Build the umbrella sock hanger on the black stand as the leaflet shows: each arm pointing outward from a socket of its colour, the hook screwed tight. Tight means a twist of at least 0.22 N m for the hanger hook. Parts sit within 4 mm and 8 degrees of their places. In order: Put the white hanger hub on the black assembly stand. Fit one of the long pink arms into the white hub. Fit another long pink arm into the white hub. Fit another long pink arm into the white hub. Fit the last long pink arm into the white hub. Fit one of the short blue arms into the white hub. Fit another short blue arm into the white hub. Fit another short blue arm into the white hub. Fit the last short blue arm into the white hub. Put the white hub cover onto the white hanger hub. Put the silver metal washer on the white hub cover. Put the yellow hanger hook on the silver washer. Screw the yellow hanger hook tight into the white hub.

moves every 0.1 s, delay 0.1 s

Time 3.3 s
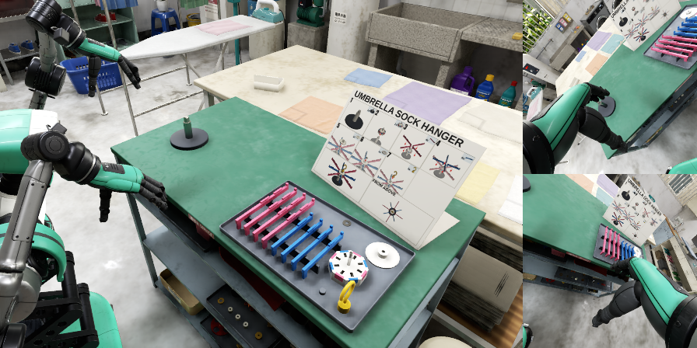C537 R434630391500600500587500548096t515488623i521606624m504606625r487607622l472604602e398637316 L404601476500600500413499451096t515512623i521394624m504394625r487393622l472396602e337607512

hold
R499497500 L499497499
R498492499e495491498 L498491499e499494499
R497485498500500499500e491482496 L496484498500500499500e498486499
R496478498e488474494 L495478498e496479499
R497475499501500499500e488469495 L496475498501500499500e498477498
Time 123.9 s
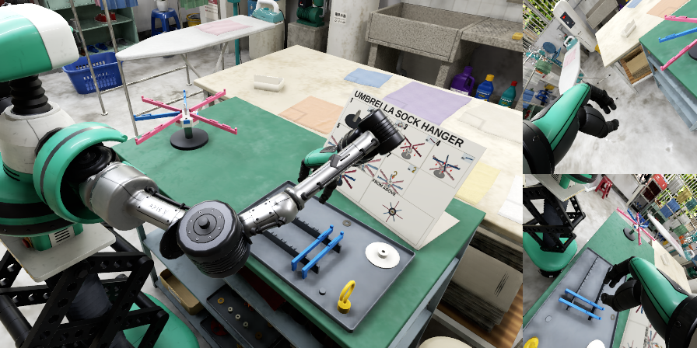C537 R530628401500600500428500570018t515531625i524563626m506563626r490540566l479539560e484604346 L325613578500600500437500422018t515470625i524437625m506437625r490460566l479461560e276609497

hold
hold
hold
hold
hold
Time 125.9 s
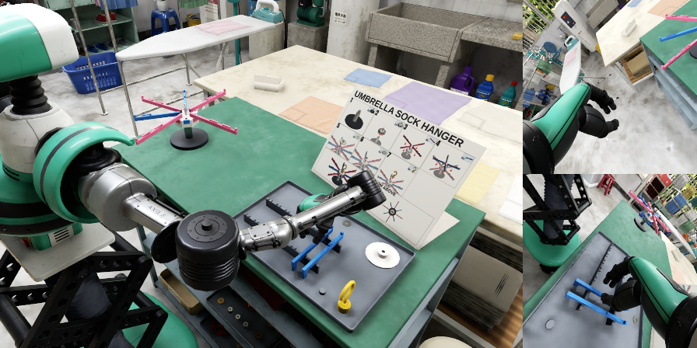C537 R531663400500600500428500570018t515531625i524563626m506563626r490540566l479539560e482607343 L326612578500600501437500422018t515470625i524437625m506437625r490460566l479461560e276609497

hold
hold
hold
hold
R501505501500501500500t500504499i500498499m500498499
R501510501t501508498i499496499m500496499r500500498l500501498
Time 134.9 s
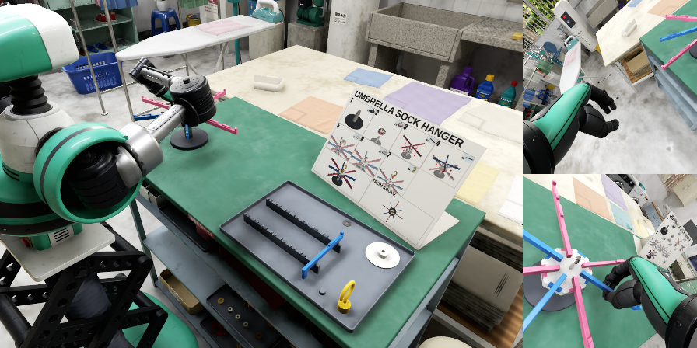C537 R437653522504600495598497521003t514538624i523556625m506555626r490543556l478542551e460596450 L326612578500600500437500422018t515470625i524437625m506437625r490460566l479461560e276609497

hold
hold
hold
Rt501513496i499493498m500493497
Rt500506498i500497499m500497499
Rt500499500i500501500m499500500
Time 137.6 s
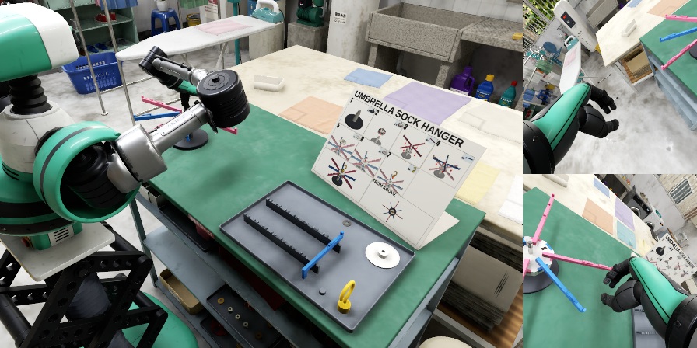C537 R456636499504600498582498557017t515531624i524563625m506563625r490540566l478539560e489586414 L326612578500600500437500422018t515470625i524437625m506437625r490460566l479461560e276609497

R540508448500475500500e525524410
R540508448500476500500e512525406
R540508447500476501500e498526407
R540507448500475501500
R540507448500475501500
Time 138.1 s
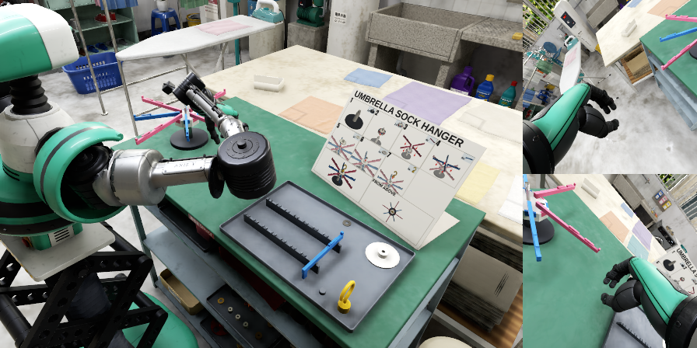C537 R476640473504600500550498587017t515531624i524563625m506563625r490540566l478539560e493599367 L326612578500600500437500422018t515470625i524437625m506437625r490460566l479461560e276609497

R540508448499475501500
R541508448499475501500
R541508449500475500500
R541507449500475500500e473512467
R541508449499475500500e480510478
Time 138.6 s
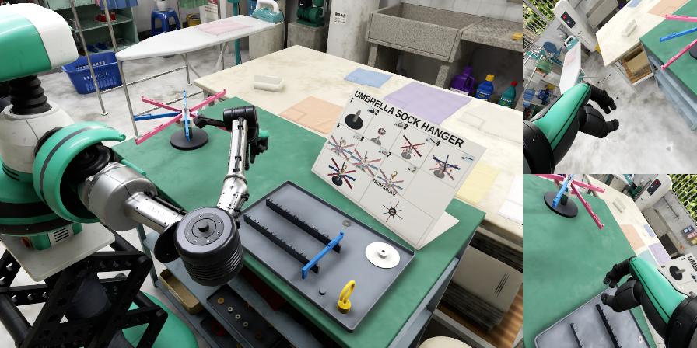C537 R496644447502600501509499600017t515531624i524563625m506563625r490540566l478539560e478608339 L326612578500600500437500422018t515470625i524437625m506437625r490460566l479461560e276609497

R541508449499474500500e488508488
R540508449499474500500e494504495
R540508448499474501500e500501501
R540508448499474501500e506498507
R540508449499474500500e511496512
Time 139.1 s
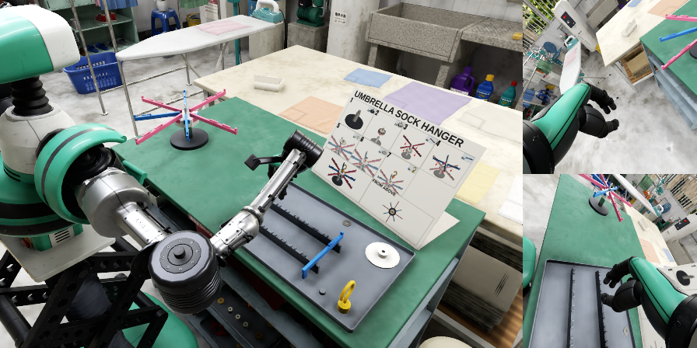C537 R517648421501600502466498594017t515531624i524563625m506563625r490540566l478539560e475610336 L326612578500600501437500422018t515470625i524437625m506437625r490460566l479461560e276609497

R539510451498475500500
R537512453498476500500
R531519461498480500500
R523525472498485500500
R513527484497491499500
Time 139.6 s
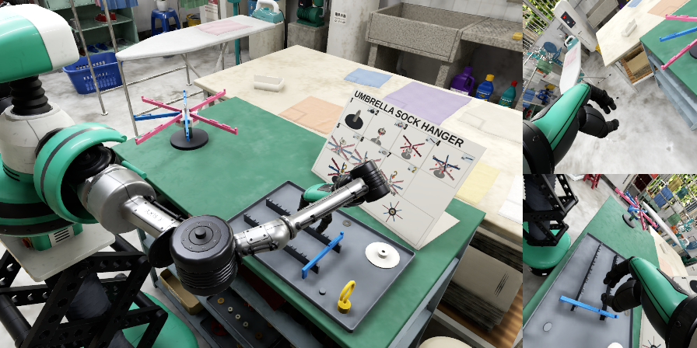C537 R535655398500600502433498574017t515531624i524563625m506563625r490540566l478539560e482608344 L326612578500600501437500422018t515470625i524437625m506437625r490460566l479461560e276609497

R505525493
R501516498
R500507500499499500500
hold
hold
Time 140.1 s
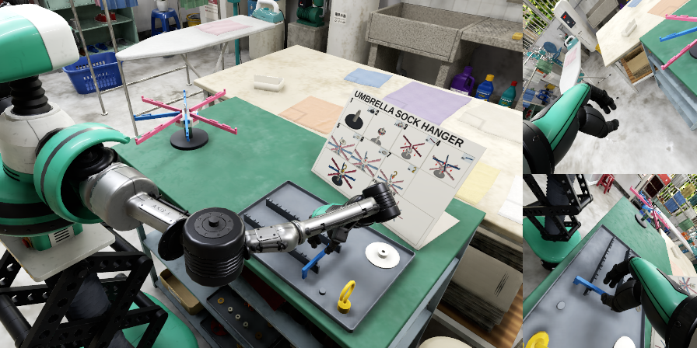C537 R537664395500600500428500570017t515531624i524563625m506563625r490540566l478539560e484608346 L326612578500600501437500422018t515470625i524437625m506437625r490460566l479461560e276609497

hold
R500505501
R500511501500501500500t501505499i500498500m500498500l500500499
R500514500t500502500l501500500
R500514500t500505499
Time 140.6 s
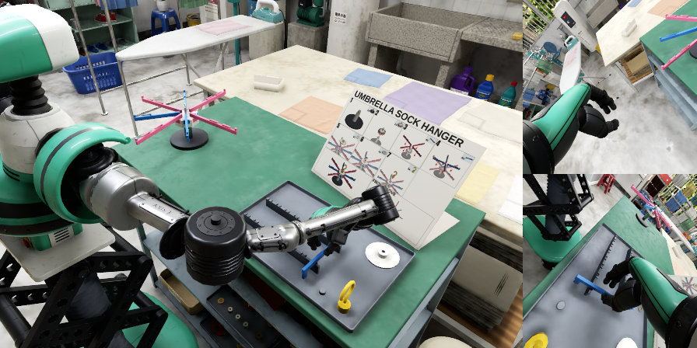C537 R538667395500600500429500570013t515533624i524561625m506561625r490540566l478539559e484608346 L326612578500600501437500422018t515470625i524437625m506437625r490460566l479461560e276609497

R500513500t500499500
R500511500
Rt500498501
R499502500
hold
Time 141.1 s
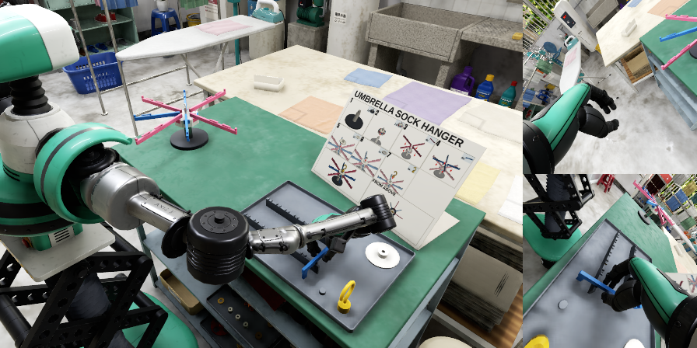C537 R538672395500600500429500571014t515532624i524561625m506561625r490540566l479539560e485608347 L326612578500600501437500422018t515470625i524437625m506437625r490460566l479461560e276609497

hold
hold
Rt500506500i500496500m500496500
hold
Rt500506500i500495500m500496500
Rt500501499i500495500m500495500
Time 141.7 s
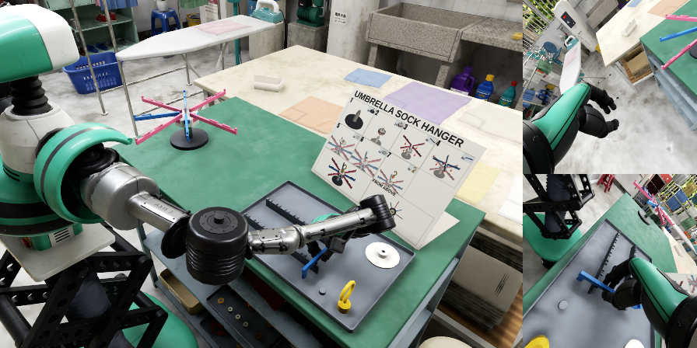C537 R537672395500600500429500570006t515536625i524557625m506557625r490540566l479539560e484608347 L326612578500600501437500422018t515470625i524437625m506437625r490460566l479461560e276609497

Rt500502499i500498500m500500501
Rt501508498i499498499m500498499l500500499
Rt501516495i499497498m500496497r500500497l500500498
Rt502519494i498494497m499493496l501500497
Rt502517494i499493497r500500497
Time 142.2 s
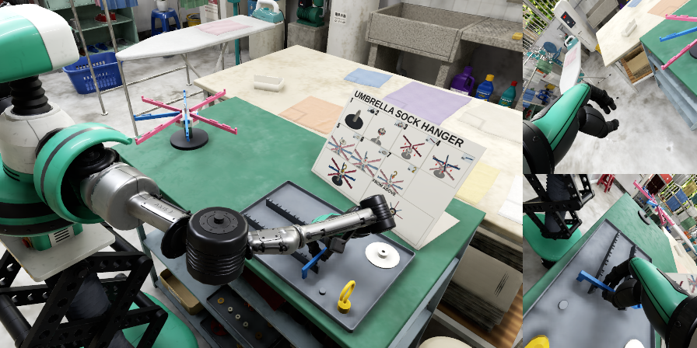C537 R538672395500600500429500571004t515538624i524556625m506557625r490540564l479539558e484608347 L326612578500600501437500422018t515470625i524437625m506437625r490460566l479461560e276609497

Ri499492497r500500497l501501497
Rr500500497
Rl500500498
R500493500r500500497l500500498
R500483500
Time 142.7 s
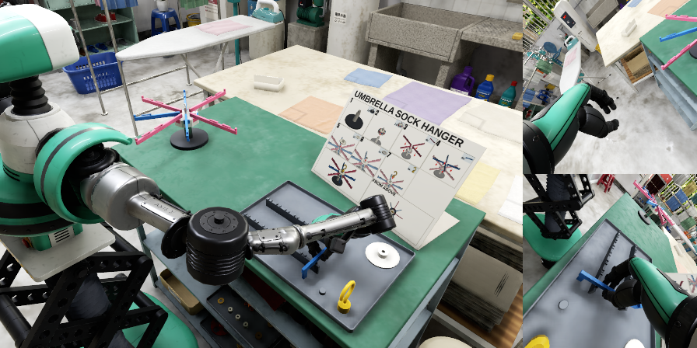C537 R538671395500600500429500570003t515538624i524556625m506557625r490540560l479539554e484608347 L326612578500600501437500422018t515470625i524437625m506437625r490460566l479461560e276609497

R500470500
R499460500r500501498l500501498
R497453504
R493451512500501500500
R486458525500503500500r499501499l500501499
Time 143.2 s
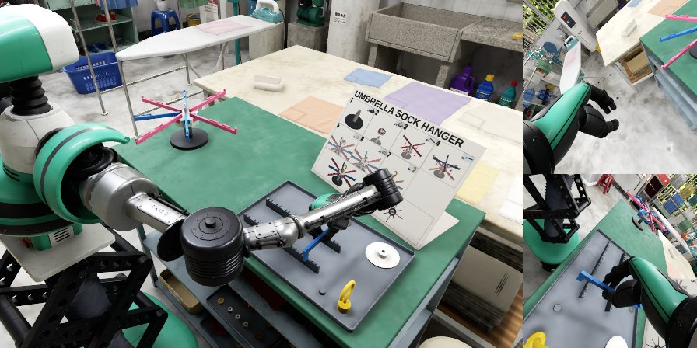C537 R536649398501600500430500571003t515538624i524556625m506557625r490541557l479540552e483607345 L326612578500600501437500422018t515470625i524437625m506437625r490460566l479461560e276609497

R478470541500505500500
R472482553500506500500
R469488558501506500500r500502499l500501500
R467492560501507500500
R467494561502507499500
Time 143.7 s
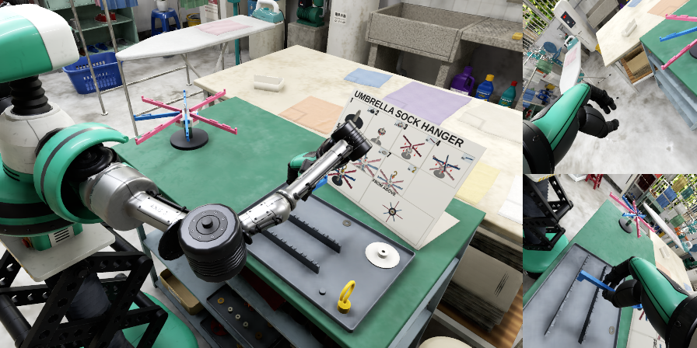C537 R523641422501600500437501578003t515538624i524556625m506557625r490543556l478542551e484606346 L326612578500600501437500422018t515470625i524437625m506437625r490460566l479461560e276609497

R467494561502507499500e510494514
R467494561501507500500e511491519 Le499497499
R467493561501507500500
R467495561501507499500
R467495561502506499500
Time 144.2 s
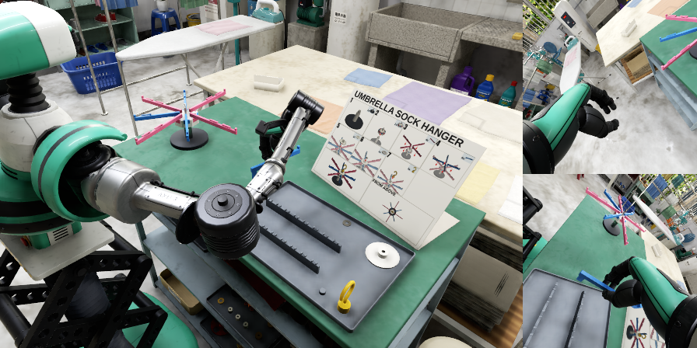C537 R504638456503600501448501585003t515538624i524556625m506557625r490543556l478542551e490602357 L326612578500600500437500422018t515470625i524437625m506437625r490460566l479461560e276608497

R467494561502506499500
R467494561502507499500
R467494561501507499500
R467494561501507499500
R467494562501507499500
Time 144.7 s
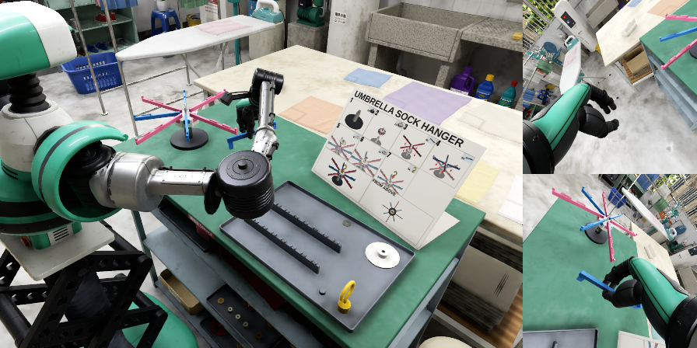C537 R487635486505600501458501591003t515538624i524556625m506557625r490543556l478542551e496600380 L326612578500600501437500422018t515470625i524437625m506437625r490460566l479461560e276608497

R467494562501507499500
R468494561501507499500
R468494561502507499500
R467494561502507499500
R467494562501507498500
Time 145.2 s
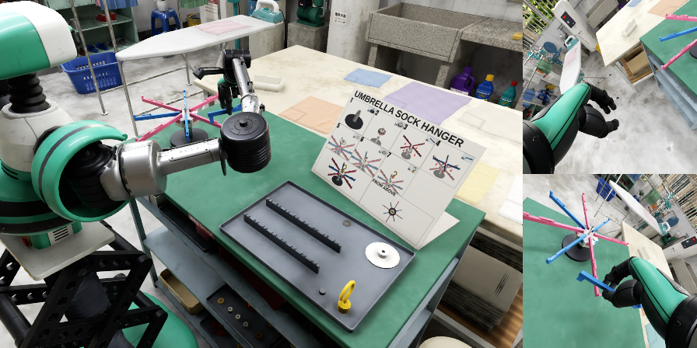C537 R472632514506600501468500595003t515538624i524556625m506557625r490543556l478542551e492596409 L326612578500600501437500422018t515470625i524437625m506437625r490460566l479461560e276608497

R467494562501507498500
R468497560501507498500
R470501558501507499500i498492497m500492496e458466551
R475510548501505499500e458465540 Le500503502
R486519534502505498500
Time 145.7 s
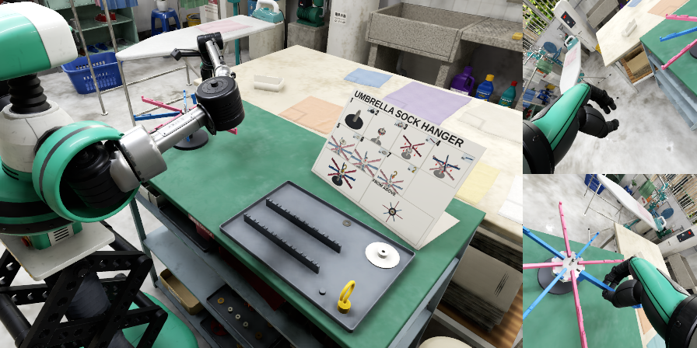C537 R456632542508600500478501598003t515538624i524556625m506556625r490543556l478542551e474585436 L326613578500600501437500422018t515470625i524437625m506437625r490460566l479461560e276609497

R491528519
R498528508
R501520502
R501510500
hold
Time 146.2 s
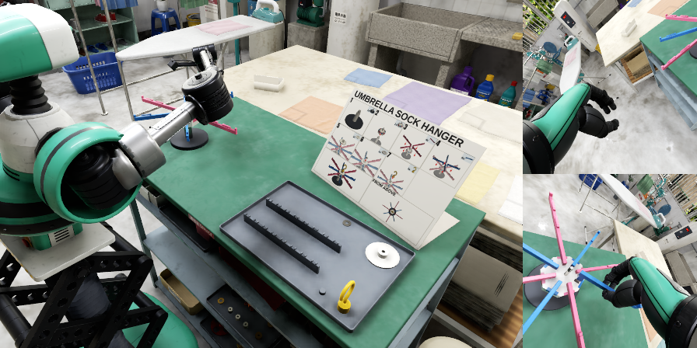C537 R453643547508600501480500598003t515538624i524556625m506556625r490543556l478542551e471589440 L326612578500600501437500422018t515470625i524437625m506437625r490460566l479461560e276609497

hold
hold
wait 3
R501505501
R502510501
R502510501
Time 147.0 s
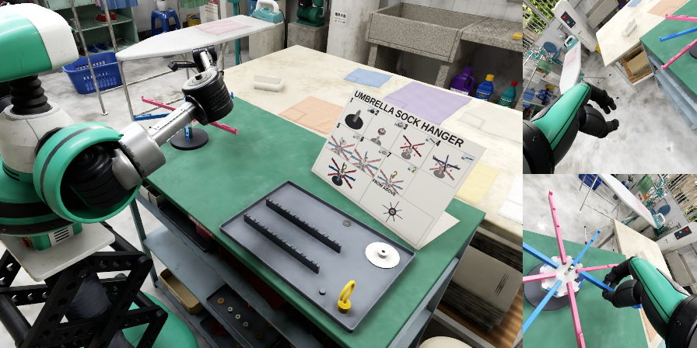C537 R453644548509600502480500598003t515538624i524556625m506556625r490543556l478542551e471591441 L326612578500600501437500422018t515470625i524437625m506437625r490460566l479461560e276609497

R501506500
R500504500
R499503499
R499503499
R500503499501501500500
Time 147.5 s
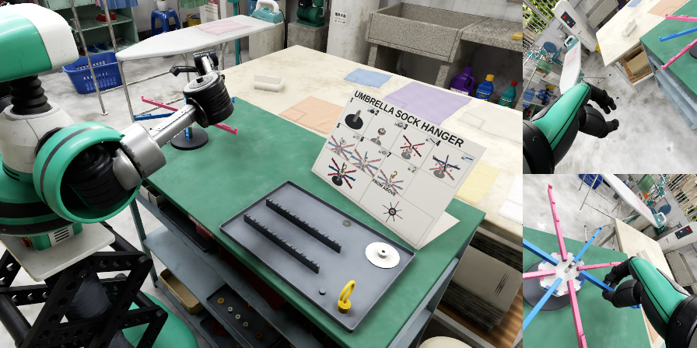C537 R454647548508600502480500598003t515538624i524556625m506556625r490543556l478542551e471592441 L326612578500600501437500422018t515470625i524437625m506437625r490460566l479461560e276609497

R501504499501501502500
R501504499501501503500
R501503499
hold
hold
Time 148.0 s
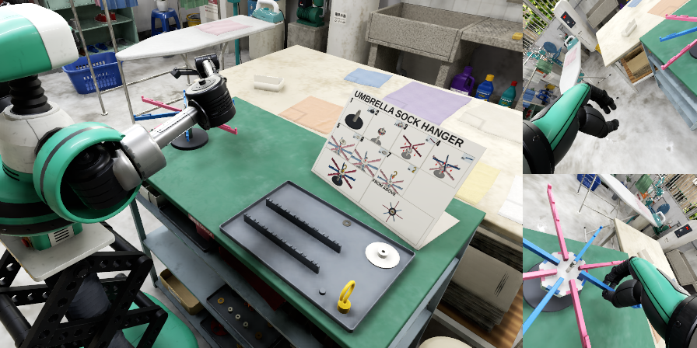C537 R454649547506600503481499598003t515538624i524556625m506556625r490543556l478542551e472593440 L326612578500600500437500422018t515470625i524437625m506437625r490460566l479461560e276609497

R500501500
R500502500499501500500
R500503500
R500503500499500499500
R500506500
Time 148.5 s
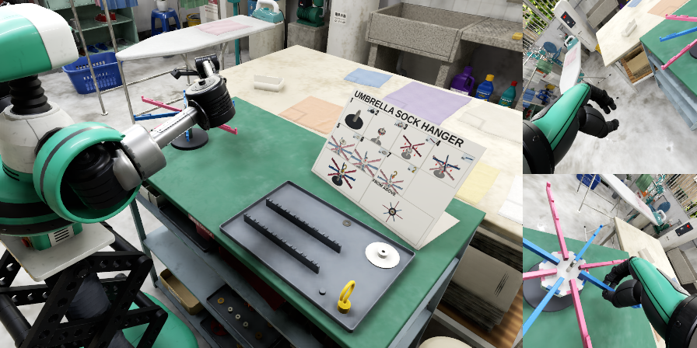C537 R454650547506600501482500598003t515538624i524556625m506556625r490543556l478542551e472593441 L326612578500600501437500422018t515470625i524437625m506437625r490460566l479461560e276609497

R500508500e499501501
R500510500e499501501
R500508500
R500506500
hold
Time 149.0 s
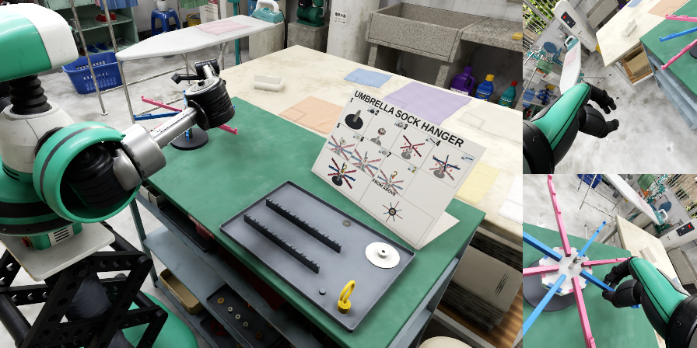C537 R454654547507600501482500598003t515538624i524556625m506557625r490543556l478542551e472594441 L326612578500600501437500422018t515470625i524437625m506437625r490460566l479461560e276609497

hold
hold
Rt501508498i499496499m500496498
Rt501500500i500500501m500499500
Rt500499500i500501500m500501500
Rt500499500i500502500m500502500
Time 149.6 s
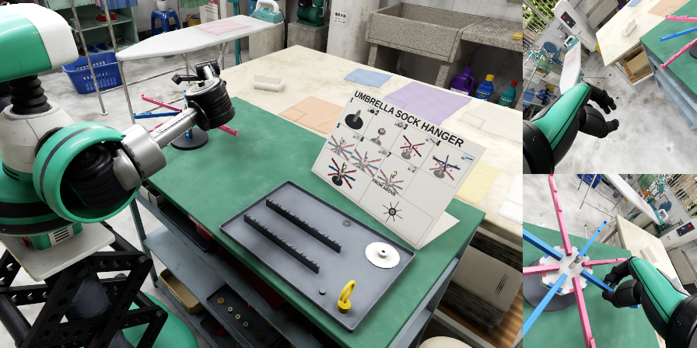C537 R454654547507600501482500598006t515536625i524557626m506557625r490543556l478542551e472594441 L326612578500600500437500422018t515470625i524437625m506437625r490460566l479461560e276609497

Rt500499499i500502499m500503499
Rt500498500i500503500m500503500
Rt500491500i500508500m500508500r500498503l501498502
Rt500486500i500514500m500513500r500499503l500499503
Rt500485500i500515500m500514500r500498507l501498506
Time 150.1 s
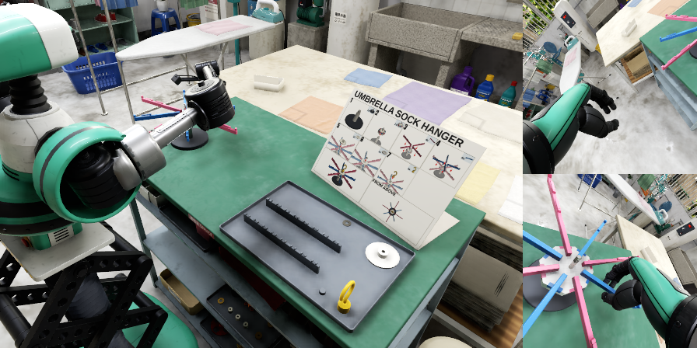C537 R454654547507600501482500598022t515529625i524565625m506566625r490542558l478541553e472594441 L326612578500600500437500422018t515470625i524437625m506437625r490460566l479461560e276609497

Ri500510500r500500504l500499504
Rr500499502
Rr500500502l500500502
hold
Rr500500502
Rr500500502l500500501
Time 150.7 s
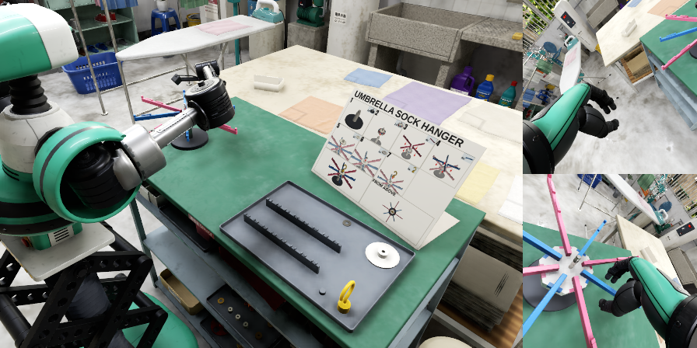C537 R454654547507600501482500598042t514518625i524575625m506575625r490541564l478540558e472594441 L326612578500600500437500422018t515470625i524437625m506437625r490460566l479461560e276609497

hold
R500494499
R500484499r500499501l501500501
R501472499
R502461497500501500500
R509458489500503500500e505478489
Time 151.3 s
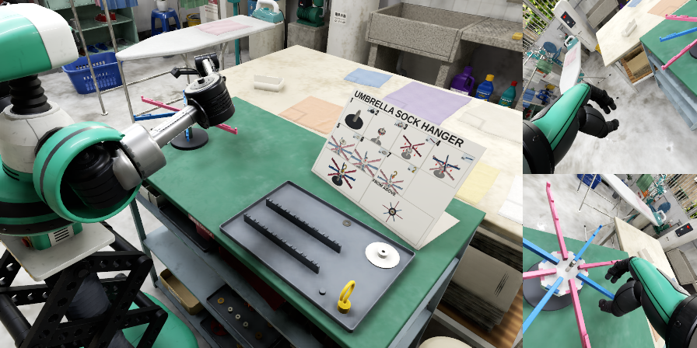C537 R454644547507600501482500598042t514518625i524575625m506575625r490540566l479540559e472591440 L326612578500600500437500422018t515470625i524437625m506437625r490460566l479461560e276609497

R519462477500505501500e514477477
R530475464500507501500l500499500e524481464
R538488455500509501500e528485455
R542500450499510501500e528492451
R543505449499510501500e525496449
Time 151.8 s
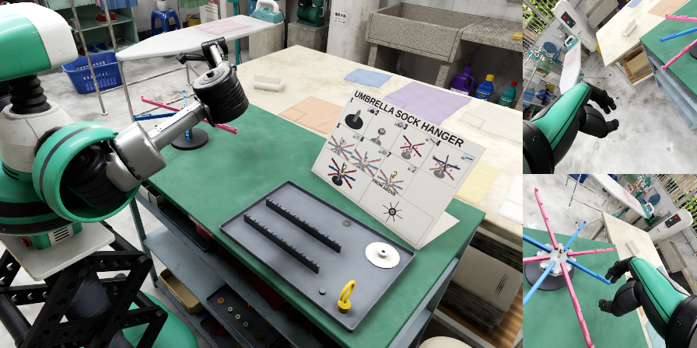C537 R469634529506600501495499600042t514518625i524575625m506575625r490540566l479539560e483582422 L326612578500600500437500422018t515470625i524437625m506437625r490460566l479461560e276609497

R543504450499511501500
R543505449499511501500
R543505449499511501500
R543505448499510500500e510505450
R543505449499510500500
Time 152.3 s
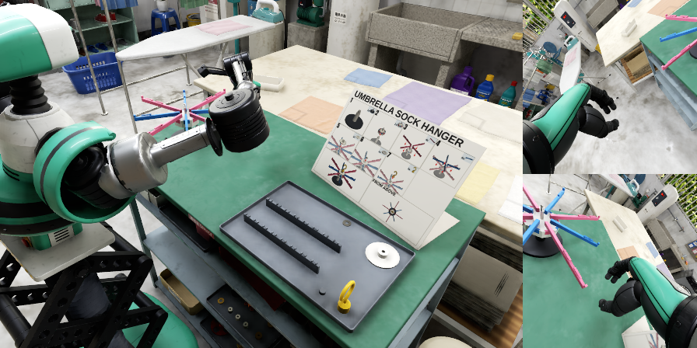C537 R494636501505600500516499599042t514518625i524575625m506575625r490540566l479539560e492583395 L326612578500600500437500422018t515470625i524437625m506437625r490460566l479461560e276609497

R543504449499510501500
R543505449499511501500
R543505449500511501500e499515457
R543504450500511500500e496515458
R543504450500510500500e494515462
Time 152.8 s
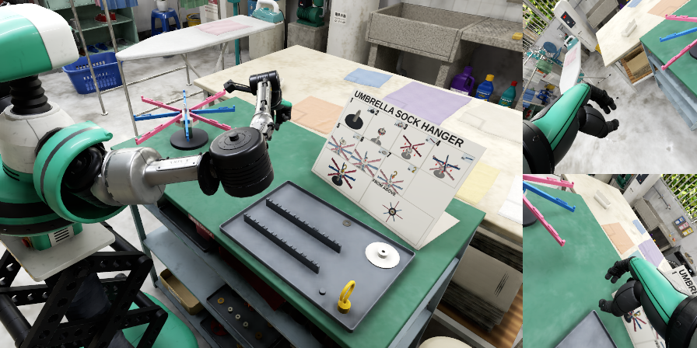C537 R513638479503600500532499595042t514518625i524575625m506575625r490540566l479539560e493590372 L326612578500600501437500422018t515470625i524437625m506437625r490460566l479461560e276609497

R543505449499510501500
R543504450499510501500
R542504450500511500500
R542504450500511500500
R543504449500511500500
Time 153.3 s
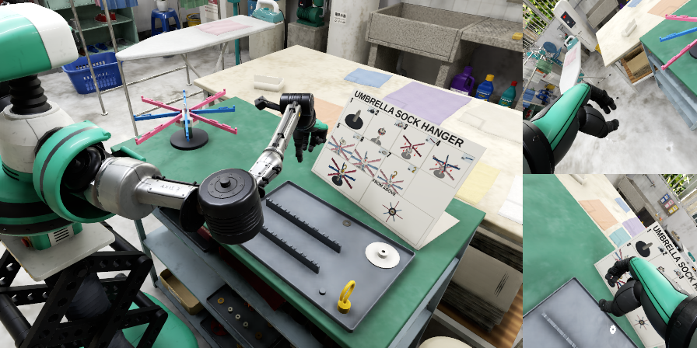C537 R535640453502600500549499587042t514518625i524575625m506575625r490540566l479539560e489600355 L326612578500600500437500422018t515470625i524437625m506437625r490460566l479461560e276609497

R543504450500510501500
R542504450500510501500
R542503450500511500500
R543504449500511500500
R543504450500510500500
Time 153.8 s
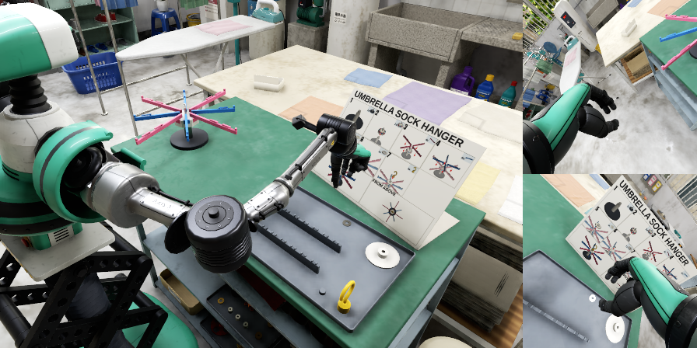C537 R557642428501600500564500576042t514518625i524575625m506575625r490540566l479539560e485605348 L326612578500600500437500422018t515470625i524437625m506437625r490460566l479461560e276609497

R542505450500510500500
R541506451500510500500
R536513457500510500500
R529522467500508500500
R520530478499505499500
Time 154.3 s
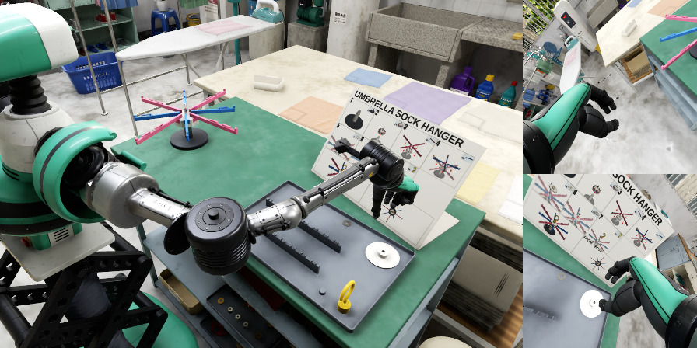C537 R578650404499600500577500564042t514518625i524575625m506575625r490540566l479539560e486605349 L326612578500600501437500422018t515470625i524437625m506437625r490460566l479461560e276609497

R511533488
R504532495500501499500
R501530498
R500527499
R500524501500500500500
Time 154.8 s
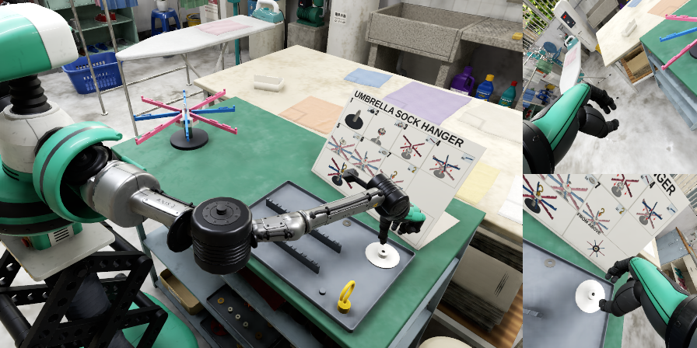C537 R580664402500600500577500563042t514518625i524575625m506575625r490540566l479539560e487606350 L326612578500600501437500422018t515470625i524437625m506437625r490460566l479461560e276609497

R500517501
hold
hold
hold
hold
R500500500
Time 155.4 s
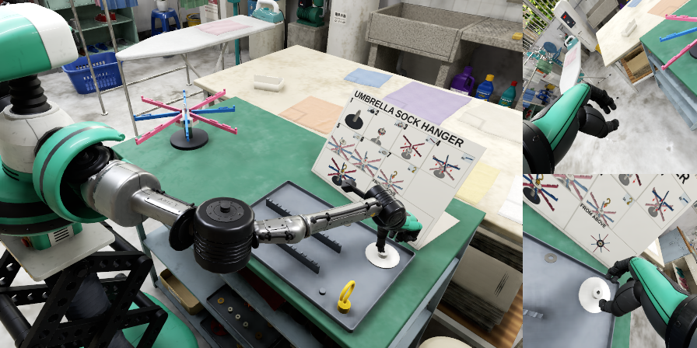C537 R580668402500600500577500563042t514518625i524575625m506575625r490540566l479539560e487607351 L326612578500600501437500422018t515470625i524437625m506437625r490460566l479461560e276609497

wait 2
R499506500
R498512500
R498516500
R499516500
R499515500
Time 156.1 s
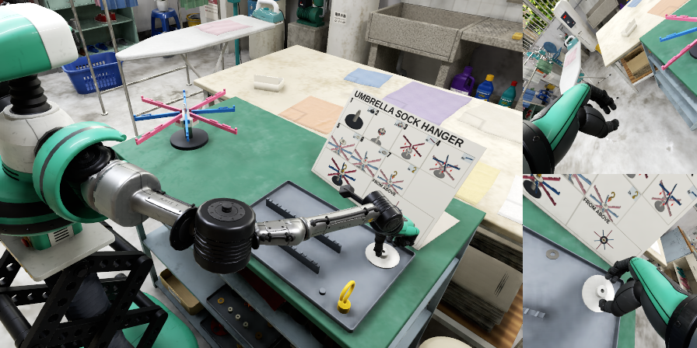C537 R579674402500600500577500563042t514518625i524575625m506575625r490540566l479539560e487607351 L326612578500600501437500422018t515470625i524437625m506437625r490460566l479461560e276609497

R499512500
R500507500
hold
hold
hold
Rt501503500i500498500m500498500
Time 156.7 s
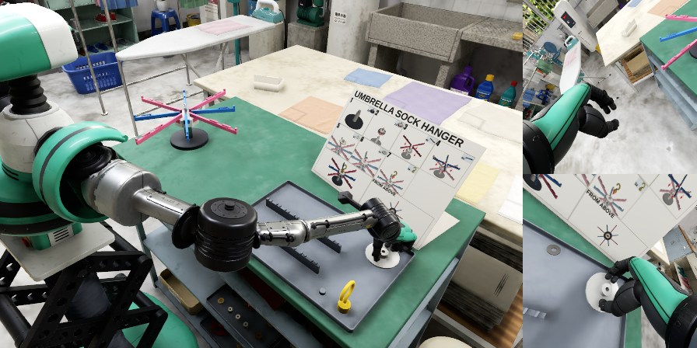C537 R579677402500600500577500563042t515518625i524575625m506575625r490540566l479539560e488608352 L326612578500600501437500422018t515470625i524437625m506437625r490460566l479461560e276609497

Rt500506500i500495500m500495500
hold
Rt500506499i500495500m500495500
Rt500506499i500495500m500495500
Rt500505500
Ri500495500m500495500
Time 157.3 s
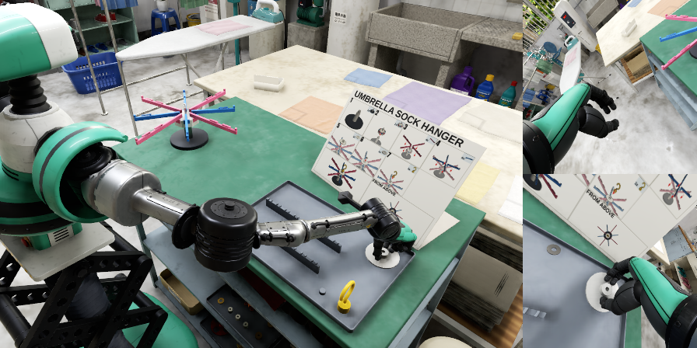C537 R579677402500600500577500563028t515525624i524568625m506568625r490540566l479539560e488608352 L326612578500600501437500422018t515470625i524437625m506437625r490460566l479461560e276609497

Rt500504500i500495500m500495500
Rt500505500i500495500m500495500
Rt500506500i500495500m500495500
Rt500502500i499499500m500499500
Rt501510497i499496498m500497498r500500499l500501499
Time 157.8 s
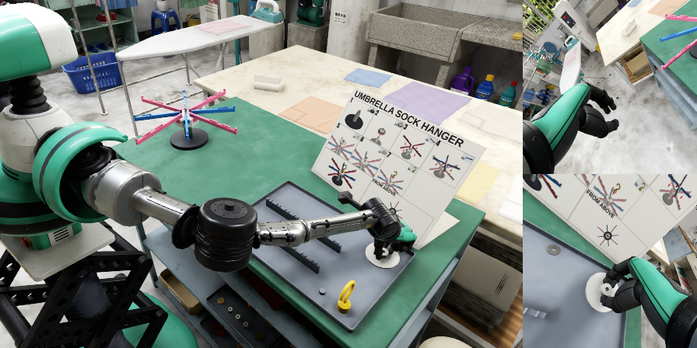C537 R579677402500600500577500563021t515527625i524563626m506563626r490540566l479539560e488608352 L326612578500600501437500422018t515470625i524437625m506437625r490460566l479461560e276609497

Rt502518494i498492497m500494496r500500497l501500497
Rt502523492i498489496m499491496
R500500500r500500497l501500497
Ri498488497m499491497r500500497l501500497
R500498500t502514496i499491498m500494498
R500489500r500500497l500500498
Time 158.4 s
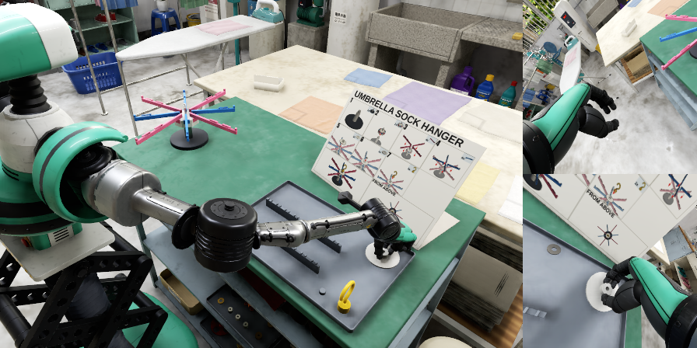C537 R579677402500600500577500563017t514530624i524563626m505561625r490540561l479539555e487608352 L326612578500600501437500422018t515470625i524437625m506437625r490460566l479461560e276609497

R500478500r500500497l500500498
R500465500i498491497
R500456500r500501498l500501498
R500452500
R499451501t503516495i498490496
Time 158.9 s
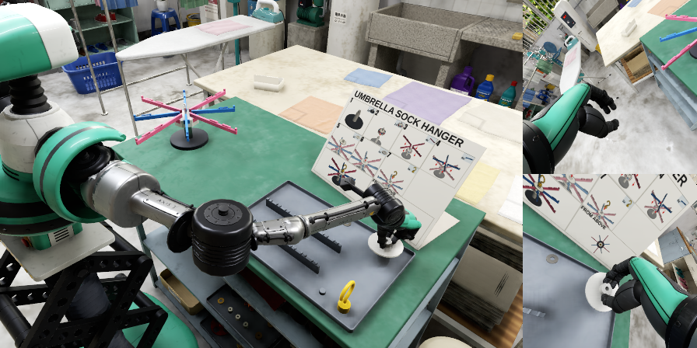C537 R579662402500600500578500563018t514530624i524563626m506561625r491540558l479540552e486606349 L326612578500600501437500422018t515470625i524437625m506437625r490460566l479461560e276609497

R493451507500498500500t503518494i498489496m500493497r499501499l500501499
R485454515499497500500t503521494i498488496m500492497
R472465527499494501500r499501499l500501499
R462478538500492501500r500501499
R455488545500490500500i498487496r500502499l500501500
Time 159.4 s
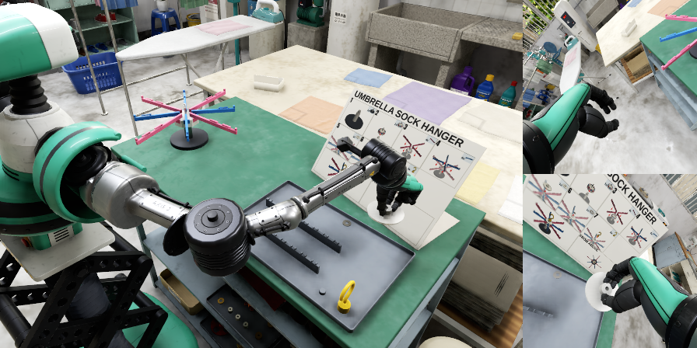C537 R571641410500600500574500567017t515530624i524563625m506561625r490541557l478541551e484605347 L326612578500600501437500422018t515470625i524437625m506437625r490460566l479461560e276609497

R452494547500490500500
R451495547500490501500
R452496548500490501500
R452496549500489501500
R451496548500490501500
